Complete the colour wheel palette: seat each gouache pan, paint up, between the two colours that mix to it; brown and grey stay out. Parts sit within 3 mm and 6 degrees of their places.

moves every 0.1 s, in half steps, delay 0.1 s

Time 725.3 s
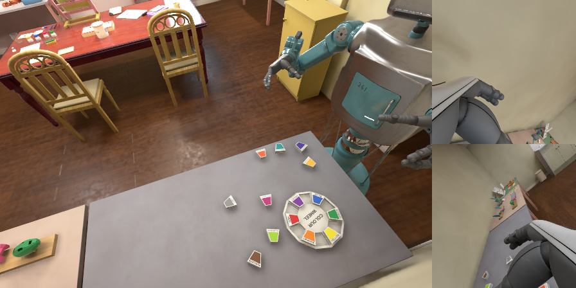C552 R553631424513514402402519490096t515488623i521606624m504606625e594677514 L589597321400502502502502600096t515512623i521394624m504394625e667652308

hold
B499496500
B497485501
B494470503
B492457504
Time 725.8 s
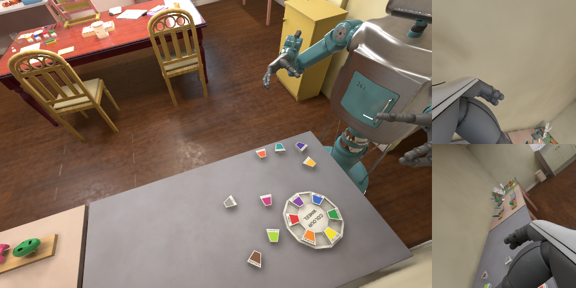C552 R552631429513514402402519490096t515488623i521606624m504606625e592677520 L588597326400502502502501600096t515512623i521394624m504394625e666652315

B490449504
B489445504
B489444505
B490448504
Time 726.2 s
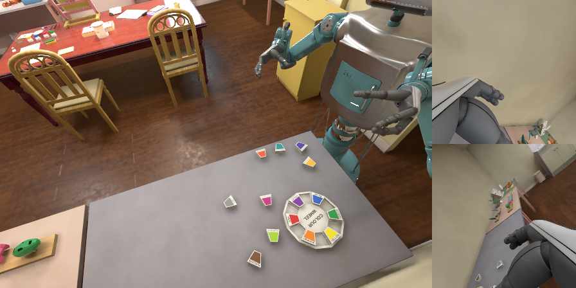C552 R545631452515514402403519488096t515488623i521606624m504606625e585677542 L583597350400502500500502600096t515512623i521394624m504394625e661652338

B492457503
B494469503
B496483502
B500494501
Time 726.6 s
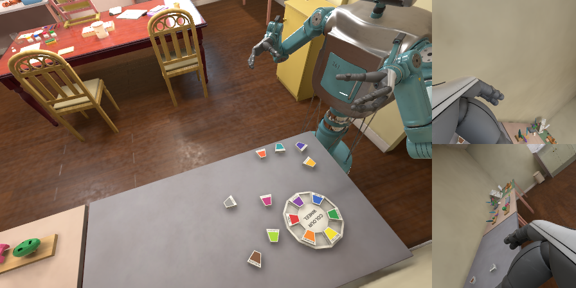C552 R541631466515514402403519487096t515488623i521606624m504606625e580677556 L579597364400502499499502600096t515512623i521394624m504394625e658652352

B506492502
B512481505
B518469507
B524459509
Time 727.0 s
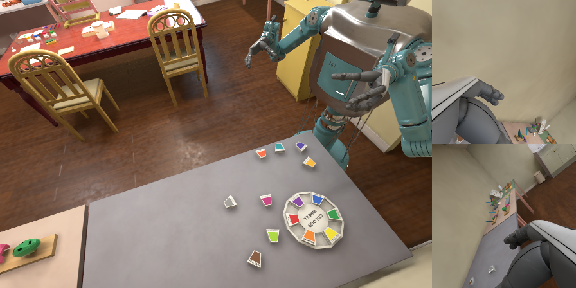C552 R534631468517514402403519486096t515488623i521606624m504606625e571677560 L574597367400501498498502600096t515512623i521394624m504394625e652652357

B528453511
B530449512
B531447512
B531447512
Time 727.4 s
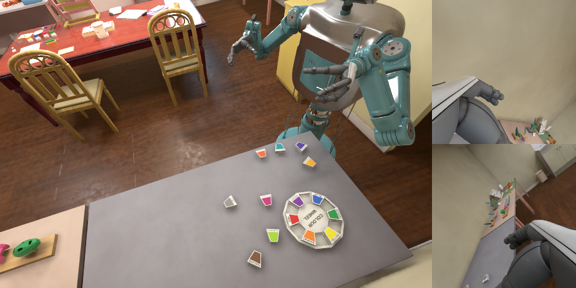C552 R512631477520514403403519483096t515488623i521606624m504606625e546677570 L555597377400502494494502600096t515512623i521394624m504394625e634652370

B529451511
B525457510
B521465508
B515474506
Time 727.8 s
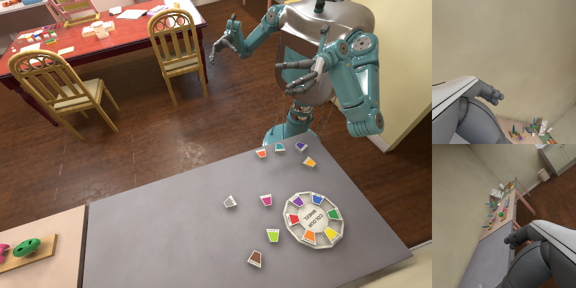C552 R492631484523514404404519480096t515488623i521606624m504606625e524677578 L539597386400502491491502600096t515512623i521394624m504394625e618652381

B509485504
B504495502
B508498501
B520496502
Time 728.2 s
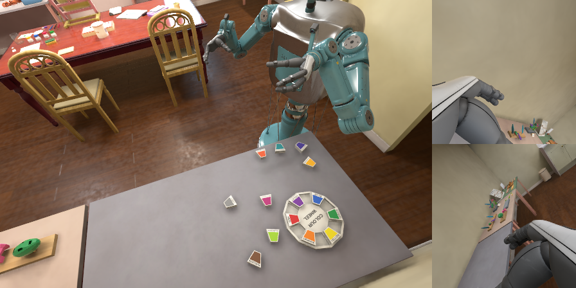C552 R488631485524514404404519479096t515488623i521606624m504606625e518677579 L535597387400501490490502600096t515512623i521394624m504394625e613652383

B533492505
B544489507
B552487508
B557486508
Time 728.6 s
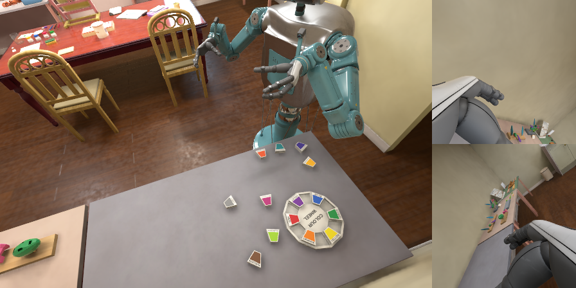C552 R470631476526514404405519477096t515488623i521606624m504606625e499677570 L520597379401502488489502599096t515512623i521394624m504394625e598652376

B560485509
B559486509
B555487508
B549488507
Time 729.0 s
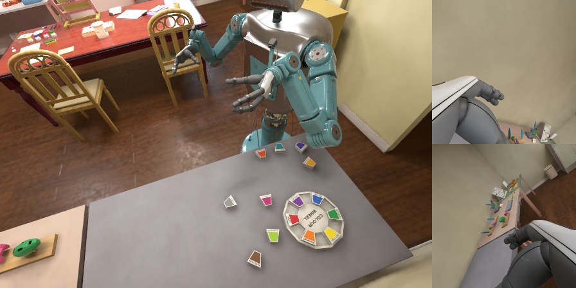C552 R445631463528514405405519474096t515488623i521606624m504606625e472677558 L497597367401502486486502599096t515512623i521394624m504394625e576652367

B540490506
B529493505
B517496503
hold
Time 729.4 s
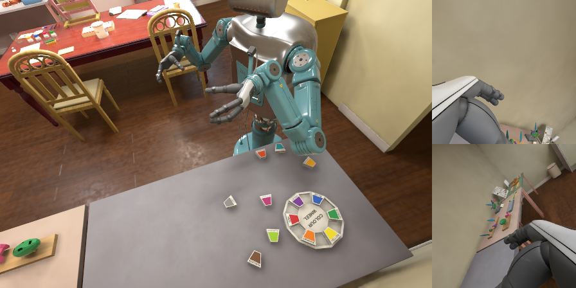C552 R432631456530514406406520473096t515488623i521606624m504606625e458677552 L486597361401502484484502599096t515512623i521394624m504394625e565652362

hold
B500500500
R500492500e500492503 L500492500e475516516
R498478499e501474506 L499476502e445532544
